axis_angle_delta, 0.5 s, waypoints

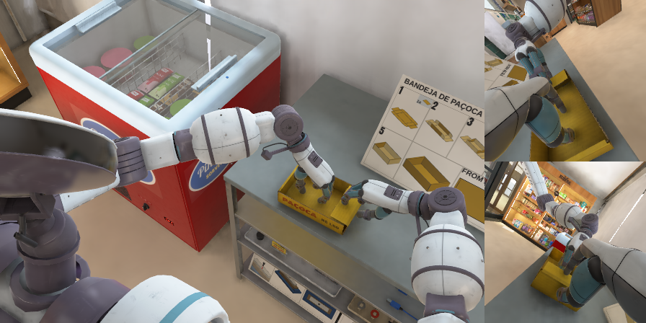R 728 -273 59, 4 48 -87, 6 87 49, 18, tips 22 31 153, 23 85 154, 9 54 93. L 737 -145 22, 0 1 -100, 8 100 1, 25, tips 21 -25 154, 23 -87 154, 9 -55 91. Base. Camera 7 -383 1122, 52 34 -78, 50 -86 -4

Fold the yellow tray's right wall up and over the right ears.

right position: 0.1 0.0 -1.8; rotation: -1.00 0.06 0.00 16.5; gripper: 1.0; thumb: 0.0 0.6 -0.1; index: 0.0 -0.5 -0.1; middle: 0.0 0.0 -0.4
left position: 0.0 0.1 -0.9; rotation: -0.47 0.80 0.37 0.2; gripper: 2.5; thumb: 0.0 -0.1 0.0; index: -0.1 -0.2 0.1; middle: 0.0 0.0 0.0
